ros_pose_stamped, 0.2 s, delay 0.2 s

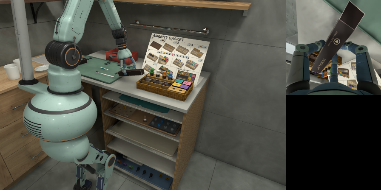R 383 -87 899, -3 -27 -96, 100 -2 -3, 38, tips 0 -32 147, 19 16 144, -19 16 145. Base. Camera -613 -717 1390, 77 40 -50, 47 -88 2
pose: {position: {x: 0.3829, y: -0.0871, z: 0.8987}, orientation: {x: 0.708, y: 0.694, z: -0.105, w: 0.084}}
gripper: {position: 0.0385}
thumb: {thumb_x: 0.0000, thumb_y: -0.0320, thumb_z: 0.1468}
index: {index_x: 0.0194, index_y: 0.0155, index_z: 0.1444}
middle: {middle_x: -0.0194, middle_y: 0.0155, middle_z: 0.1447}
base: {forward: 0.0000, left: 0.0000, turn_left: 0.000}

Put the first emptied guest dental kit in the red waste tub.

pose: {position: {x: 0.3956, y: -0.0773, z: 0.9101}, orientation: {x: 0.707, y: 0.695, z: -0.099, w: 0.086}}
gripper: {position: 0.0238}
thumb: {thumb_x: 0.0000, thumb_y: -0.0200, thumb_z: 0.1426}
index: {index_x: 0.0155, index_y: 0.0092, index_z: 0.1424}
middle: {middle_x: -0.0155, middle_y: 0.0092, middle_z: 0.1426}
